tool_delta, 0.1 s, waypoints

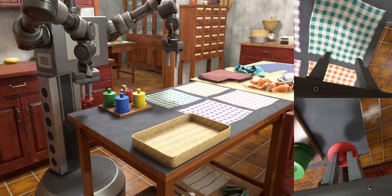R -277 330 1081, -9 99 13, -81 0 -58, 17. L 135 237 1339, 0 100 0, -66 0 75, 50. Base. Camera 418, 0 30 95, 100 1 0

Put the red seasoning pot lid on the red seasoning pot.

R494486457500500500484 L500500500 B501500500
